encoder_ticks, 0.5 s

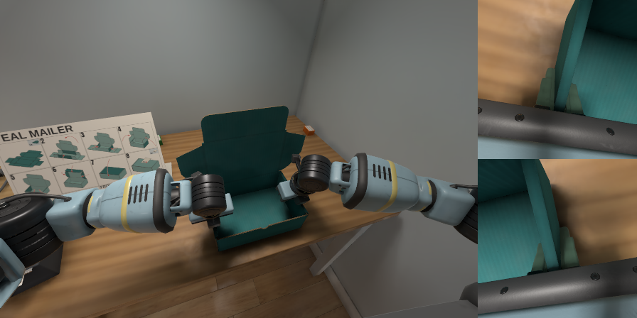R joints 91 50 -81 110 55 -74 55, 524 -226 823, 33 4 -94, 14 -99 0, 9. L joints 99 18 -92 105 54 -90 96, 481 31 834, 32 5 -95, 15 -99 0, 9. Torso joints 414. Base. Head -8 42. Camera 191 -12 1328, 74 -10 -67, -14 -99 0
3084,2612,1123,3305,2679,1202,2672,9,3176,2251,1007,3239,2665,1026,3141,9,414,0,0,2048,1958,2526

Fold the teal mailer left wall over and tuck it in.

3066,2613,1110,3303,2649,1223,2677,7,3164,2252,984,3225,2637,1051,3152,8,413,0,0,2048,1956,2526
